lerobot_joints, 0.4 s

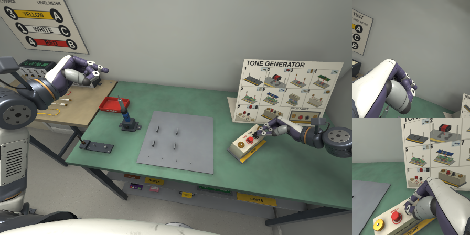R joints 78 77 -107 104 136 -15 -1, 523 -274 945, -2 74 -68, 100 0 -3, 0, tips 14 38 125, 18 46 124, 7 45 63, -10 43 56, -22 42 51. L joints -1 39 29 140 59 -58 68, 473 280 1205, 55 -76 -35, -83 -48 -28, 0, tips 21 -43 81, 18 -44 123, 7 -44 74, -10 -40 66, -22 -39 60. Torso joints 739. Base. Camera 126 12 1446, 64 10 -76, 15 -99 0
{"right_j1.pos": 78.5, "right_j2.pos": 76.7, "right_j3.pos": -106.6, "right_j4.pos": 103.6, "right_j5.pos": 136.1, "right_j6.pos": -15.4, "right_j7.pos": -1.3, "right_grip.pos": 0, "right_thumb_x.pos": 14.3, "right_thumb_y.pos": 38.1, "right_thumb_z.pos": 124.7, "right_index_x.pos": 17.9, "right_index_y.pos": 46.5, "right_index_z.pos": 124.1, "right_middle_x.pos": 6.5, "right_middle_y.pos": 45.0, "right_middle_z.pos": 62.9, "right_ring_x.pos": -9.9, "right_ring_y.pos": 42.7, "right_ring_z.pos": 56.3, "right_little_x.pos": -21.6, "right_little_y.pos": 41.8, "right_little_z.pos": 51.0, "left_j1.pos": -0.5, "left_j2.pos": 39.3, "left_j3.pos": 29.4, "left_j4.pos": 140.2, "left_j5.pos": 59.0, "left_j6.pos": -58.3, "left_j7.pos": 67.8, "left_grip.pos": 0, "left_thumb_x.pos": 21.3, "left_thumb_y.pos": -43.3, "left_thumb_z.pos": 80.5, "left_index_x.pos": 18.1, "left_index_y.pos": -44.4, "left_index_z.pos": 123.3, "left_middle_x.pos": 6.5, "left_middle_y.pos": -43.6, "left_middle_z.pos": 74.2, "left_ring_x.pos": -10.1, "left_ring_y.pos": -40.0, "left_ring_z.pos": 66.4, "left_little_x.pos": -22.4, "left_little_y.pos": -39.0, "left_little_z.pos": 59.6, "t1.pos": 739.0, "forward.pos": 0.0, "left.pos": 0.0, "turn_left.pos": 0.0}

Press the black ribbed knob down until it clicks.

{"right_j1.pos": 84.9, "right_j2.pos": 78.5, "right_j3.pos": -108.9, "right_j4.pos": 105.8, "right_j5.pos": 129.5, "right_j6.pos": -18.1, "right_j7.pos": 7.4, "right_grip.pos": 18, "right_thumb_x.pos": 14.4, "right_thumb_y.pos": 22.5, "right_thumb_z.pos": 123.5, "right_index_x.pos": 15.5, "right_index_y.pos": 70.6, "right_index_z.pos": 125.6, "right_middle_x.pos": 6.5, "right_middle_y.pos": 44.2, "right_middle_z.pos": 71.0, "right_ring_x.pos": -9.9, "right_ring_y.pos": 41.5, "right_ring_z.pos": 61.1, "right_little_x.pos": -20.6, "right_little_y.pos": 40.3, "right_little_z.pos": 56.5, "left_j1.pos": -0.5, "left_j2.pos": 39.3, "left_j3.pos": 29.3, "left_j4.pos": 140.2, "left_j5.pos": 59.0, "left_j6.pos": -58.3, "left_j7.pos": 67.8, "left_grip.pos": 0, "left_thumb_x.pos": 21.2, "left_thumb_y.pos": -44.0, "left_thumb_z.pos": 80.3, "left_index_x.pos": 18.0, "left_index_y.pos": -45.6, "left_index_z.pos": 123.3, "left_middle_x.pos": 6.6, "left_middle_y.pos": -43.6, "left_middle_z.pos": 74.1, "left_ring_x.pos": -9.9, "left_ring_y.pos": -40.7, "left_ring_z.pos": 66.8, "left_little_x.pos": -22.3, "left_little_y.pos": -39.0, "left_little_z.pos": 59.5, "t1.pos": 739.0, "forward.pos": 0.0, "left.pos": -0.1, "turn_left.pos": 0.0}
